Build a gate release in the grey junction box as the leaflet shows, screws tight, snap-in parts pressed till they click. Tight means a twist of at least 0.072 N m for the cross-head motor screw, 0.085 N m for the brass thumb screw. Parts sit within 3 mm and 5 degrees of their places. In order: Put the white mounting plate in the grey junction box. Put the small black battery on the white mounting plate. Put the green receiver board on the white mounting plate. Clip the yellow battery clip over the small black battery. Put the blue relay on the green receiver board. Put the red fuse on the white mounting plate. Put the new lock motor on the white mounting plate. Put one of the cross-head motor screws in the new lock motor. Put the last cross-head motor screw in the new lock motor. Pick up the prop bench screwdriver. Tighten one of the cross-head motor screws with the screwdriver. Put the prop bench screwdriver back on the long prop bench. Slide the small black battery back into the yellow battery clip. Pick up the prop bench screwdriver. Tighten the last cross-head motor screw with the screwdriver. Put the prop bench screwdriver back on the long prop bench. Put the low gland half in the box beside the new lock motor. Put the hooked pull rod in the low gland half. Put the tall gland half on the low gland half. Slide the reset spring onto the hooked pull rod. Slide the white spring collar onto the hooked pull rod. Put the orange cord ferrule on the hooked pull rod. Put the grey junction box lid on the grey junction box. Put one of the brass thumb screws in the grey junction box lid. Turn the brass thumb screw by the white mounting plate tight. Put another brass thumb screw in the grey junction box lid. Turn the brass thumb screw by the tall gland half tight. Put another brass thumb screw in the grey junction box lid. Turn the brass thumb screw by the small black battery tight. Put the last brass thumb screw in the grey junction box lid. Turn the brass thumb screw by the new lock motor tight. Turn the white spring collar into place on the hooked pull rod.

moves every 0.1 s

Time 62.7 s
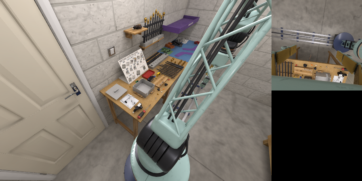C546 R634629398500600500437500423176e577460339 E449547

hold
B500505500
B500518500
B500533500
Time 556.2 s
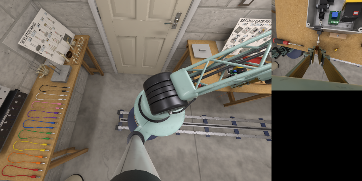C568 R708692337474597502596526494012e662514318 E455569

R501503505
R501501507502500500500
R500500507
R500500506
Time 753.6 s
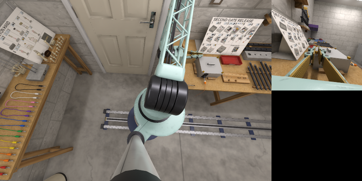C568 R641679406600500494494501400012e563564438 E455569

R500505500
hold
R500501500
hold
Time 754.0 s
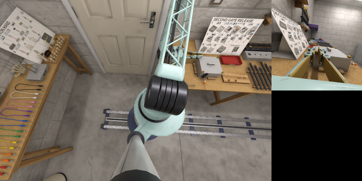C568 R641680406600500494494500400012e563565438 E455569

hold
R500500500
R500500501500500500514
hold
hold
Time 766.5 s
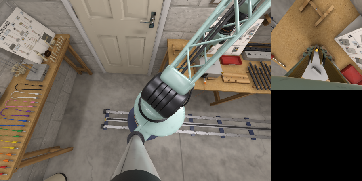C568 R646679406500600500579500562020e610487370 E455569

R500500500500461500500
R500500500500461500500
R500500499500462500500
R500500499500461500500
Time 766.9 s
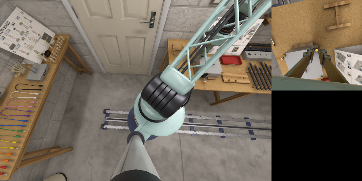C568 R646679406500600500537500593020e610487370 E455569

R500500500500460500500
R500500501500460500500
R500500500500460500500
R500500500500459500500
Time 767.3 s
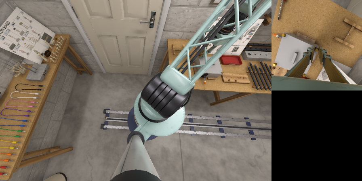C568 R646679406500600500469500595020e610487370 E455569

R500500500500459500500
R500500500500460500500
R500500500500460500500
R500500500500459500500
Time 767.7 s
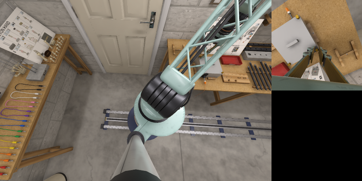C568 R646679406500600500419500559020e611487370 E455569

R500500500500459500500
R500500500500460500500
R500500500500460500500
R500500500500459500500
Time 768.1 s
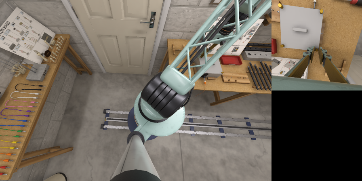C568 R646679406500600500400500508020e611487370 E455569

R500500500500459500500
R500500500500460500500
R500500500500460500500
R500500500500459500500
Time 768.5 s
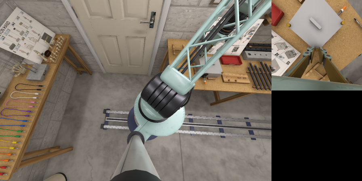C568 R646679406500600500415500448020e611487370 E455569

R500500500500459500500
R500500500500460500500
R500500500500460500500
R500500500500460500500
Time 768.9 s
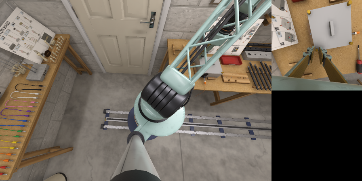C568 R646679406500600500469500405020e611487370 E455569

R500500500500459500500
R500500500500459500500
R500500500501460500500
R500500500501460500500
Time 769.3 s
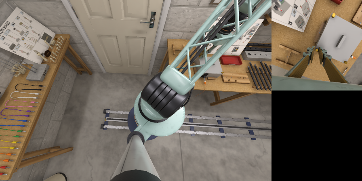C568 R646679406500600500531500405020e611487370 E455569

R500500499500466500500
R500500500500482500500
R500500500500495500480
hold
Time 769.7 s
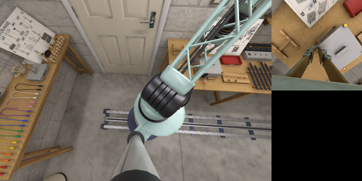C568 R646679406500600500559500419020e611487370 E455569

hold
hold
hold
hold
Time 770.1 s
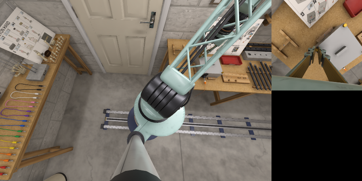C568 R646679406500600500559500419012e611487370 E455569

R500500500500507500500
R500500500500523500500
R500500500500536500500
R500500500500540500500
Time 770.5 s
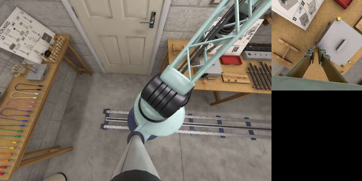C568 R646679406500600500538500408012e611487370 E455569

R500500500500540500500
R500500500500540500500
R500500500500540500500
R500500500500541500500
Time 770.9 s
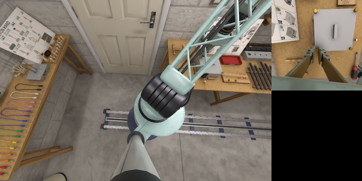C568 R645679406500600500470500405012e611487370 E455569

R500500500500541500500
R500500500500541500500
R500500500500540500500
R500500500500540500500
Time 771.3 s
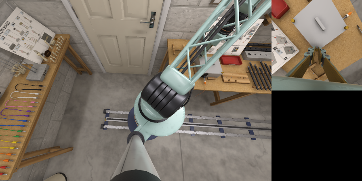C568 R646679406500600500420500441012e610487370 E455569

R500500500500541500500
R500500500500541500500
R500500500500540500500
R500500500500540500500
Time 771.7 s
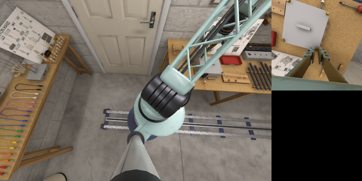C568 R646679406500600500400500499012e610487370 E455569

R500500500500541500500
R500500500500541500500
R500500500500541500500
R500500500500540500500
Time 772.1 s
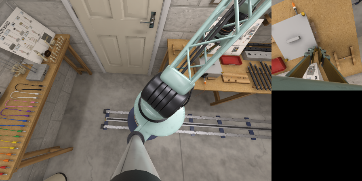C568 R646679406500600500419500558012e611487370 E455569

R500500500500540500500
R500500500500541500500
R500500500500541500500
R500500500500540500500
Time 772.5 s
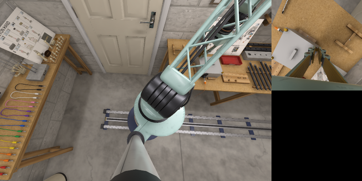C568 R646679406500600500469500595012e611487370 E455569

R500500500500540500500
R500500500500540500500
R500500500500540500500
R500500500500539500500
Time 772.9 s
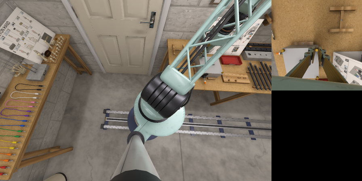C568 R646679406500600500522500598012e611487370 E455569

R500500500500539500500
R500500500500539500500
R500500500500539500500
R500500500500539500500
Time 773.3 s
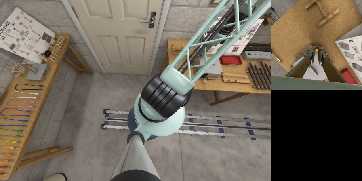C568 R646679406500600500578500562012e611487370 E455569

R500500500500538500500
R500500500500538500500
R500500500500539500500
R500500500500539500500
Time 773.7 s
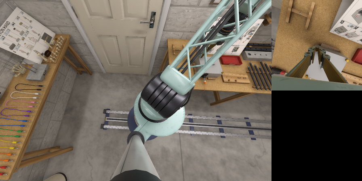C568 R646679406500600500600500507012e610487370 E455569

R500500500500538500500
R500500500500538500500
R500500500500537500500
R500500500500524500500
